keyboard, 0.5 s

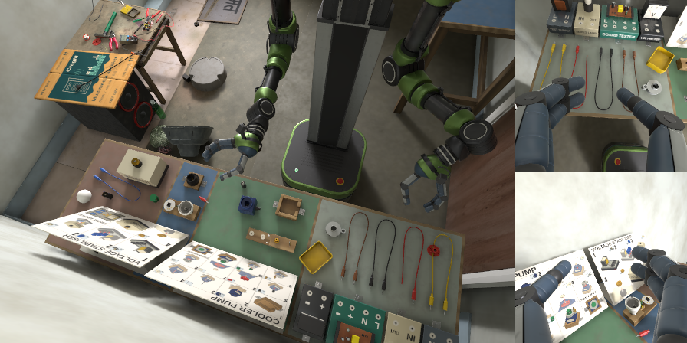R -218 768 359, -79 -6 -61, -61 8 79, 76, tips 0 -47 146, 12 46 147, -12 46 147. L 377 884 255, -23 70 -67, -95 0 33, 40, tips 0 29 145, 12 -28 146, -12 -28 146. Base. Camera 1912, -11 91 40, 99 12 0

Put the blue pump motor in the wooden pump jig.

R> d22 f104 s20 i20 q16 l11
